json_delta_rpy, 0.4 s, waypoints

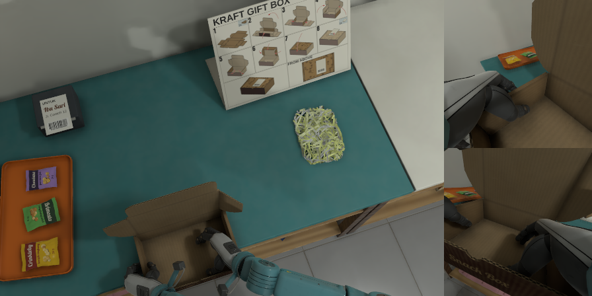R 417 -41 20, 6 50 -86, 100 -1 6, 68, tips 15 5 124, 21 88 126, 4 88 125. L 434 122 28, 55 -15 -82, -25 -97 1, 9, tips 20 -33 124, 21 -59 124, 3 -54 119. Base. Camera 185 -13 1338, 36 -12 -93, -30 -95 0

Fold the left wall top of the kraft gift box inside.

{"right": {"position": {"x": -5.8, "y": 0.5, "z": -14.0}, "rotation": {"roll": -0.3, "pitch": 2.2, "yaw": -0.1}, "grip": 0.55, "thumb": {"thumb_x": -1.2, "thumb_y": -0.1, "thumb_z": 0.2}, "index": {"index_x": 0.0, "index_y": 0.2, "index_z": 0.0}, "middle": {"middle_x": -2.2, "middle_y": -8.9, "middle_z": 1.8}}, "left": {"position": {"x": 5.7, "y": 15.1, "z": 64.8}, "rotation": {"roll": -2.9, "pitch": -5.9, "yaw": -8.0}, "grip": 0.58, "thumb": {"thumb_x": -4.3, "thumb_y": 24.0, "thumb_z": 0.7}, "index": {"index_x": -0.1, "index_y": -26.7, "index_z": 2.2}, "middle": {"middle_x": 0.9, "middle_y": -29.0, "middle_z": 5.8}}, "base": {"forward": 0.4, "left": 0.2, "turn_left": 0.0}}
